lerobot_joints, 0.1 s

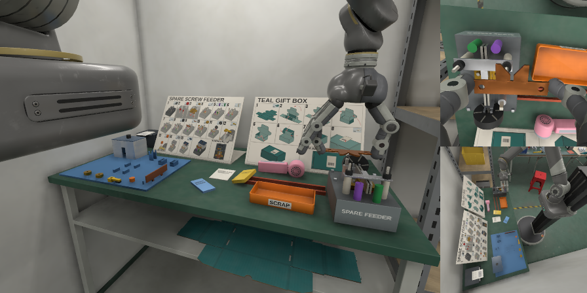R joints 63 44 28 98 -41 53 -131, 484 -381 979, 0 1 -100, -8 100 1, 91, tips 0 -61 176, 30 99 175, 0 54 178, -30 95 176. Torso joints 871. Base. Camera -99 -325 1130, 87 40 -27, 42 -91 -1
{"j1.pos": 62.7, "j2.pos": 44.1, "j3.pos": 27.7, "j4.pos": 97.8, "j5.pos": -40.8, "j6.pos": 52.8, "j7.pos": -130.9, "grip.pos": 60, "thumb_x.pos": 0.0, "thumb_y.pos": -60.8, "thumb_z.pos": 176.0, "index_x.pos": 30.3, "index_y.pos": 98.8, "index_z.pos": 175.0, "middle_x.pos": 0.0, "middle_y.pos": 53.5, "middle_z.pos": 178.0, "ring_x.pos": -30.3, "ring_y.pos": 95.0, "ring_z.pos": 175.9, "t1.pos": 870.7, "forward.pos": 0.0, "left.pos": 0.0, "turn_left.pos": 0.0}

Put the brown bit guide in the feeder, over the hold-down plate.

{"j1.pos": 63.5, "j2.pos": 46.7, "j3.pos": 27.0, "j4.pos": 92.8, "j5.pos": -41.4, "j6.pos": 55.1, "j7.pos": -134.5, "grip.pos": 50, "thumb_x.pos": 0.0, "thumb_y.pos": -51.4, "thumb_z.pos": 176.1, "index_x.pos": 30.3, "index_y.pos": 98.9, "index_z.pos": 175.0, "middle_x.pos": 0.0, "middle_y.pos": 39.8, "middle_z.pos": 177.2, "ring_x.pos": -30.3, "ring_y.pos": 94.9, "ring_z.pos": 176.0, "t1.pos": 870.8, "forward.pos": 0.0, "left.pos": -0.1, "turn_left.pos": 0.0}
